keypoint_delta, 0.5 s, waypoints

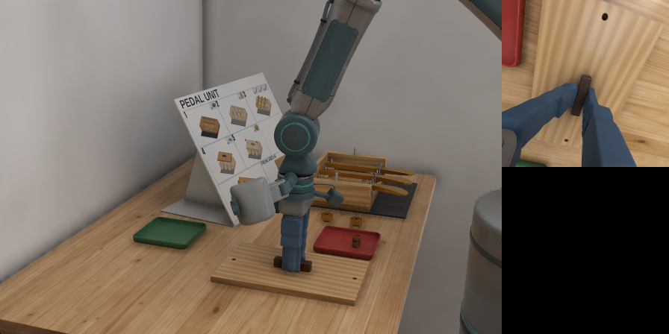R 84 535 1132, 0 100 0, -31 -1 -95, 15. Base. Camera 561, 1 30 95, 100 -2 0

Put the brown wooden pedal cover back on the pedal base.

R511445530494500496508500508 B500500500
